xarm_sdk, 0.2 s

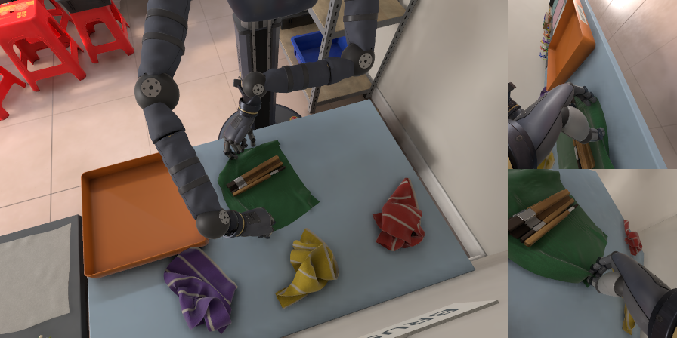R 613 -216 21, 17 0 -99, -23 97 -4, 0, tips 17 55 122, 23 70 125, 6 63 124, -10 43 56, -22 42 51. L 340 -183 22, 30 18 -94, -28 96 10, 55, tips 15 -12 125, 24 -82 126, 7 -82 125, -10 -40 66, -22 -39 60. Base. Camera 829 -262 847, -44 10 -89, 28 96 -3
right.set_servo_cartesian([613.2, -215.9, 21.2, -177.9, 9.6, -166.5])
right.set_gripper_position(0)
right.move_thumb(17.4, 54.8, 121.6)
right.move_index(22.9, 69.7, 124.6)
right.move_middle(5.9, 63.1, 124.5)
right.move_ring(-10.4, 42.8, 55.9)
right.move_little(-22.0, 41.8, 50.8)
left.set_servo_cartesian([339.7, -183.1, 21.9, 173.9, 19.4, -166.0])
left.set_gripper_position(489)
left.move_thumb(14.7, -11.8, 124.6)
left.move_index(24.5, -82.2, 125.8)
left.move_middle(6.7, -81.9, 125.5)
left.move_ring(-9.8, -40.2, 65.8)
left.move_little(-21.5, -39.3, 59.5)
base.move(0.0, 0.0, 0.0)

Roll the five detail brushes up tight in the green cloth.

right.set_servo_cartesian([613.6, -216.2, 20.9, -177.9, 9.6, -166.5])
right.move_thumb(16.4, 59.7, 118.7)
right.move_index(23.5, 69.0, 124.3)
right.move_middle(5.8, 58.2, 122.3)
right.move_ring(-9.7, 42.4, 55.9)
right.move_little(-21.6, 41.7, 51.0)
left.set_servo_cartesian([341.5, -180.9, 18.3, 174.2, 13.6, -166.9])
left.set_gripper_position(505)
left.move_thumb(15.1, -12.3, 125.0)
left.move_index(26.1, -85.6, 125.7)
left.move_middle(6.7, -81.3, 125.5)
left.move_ring(-9.9, -40.1, 65.8)
left.move_little(-21.3, -39.3, 59.6)
base.move(0.1, 0.0, 0.0)
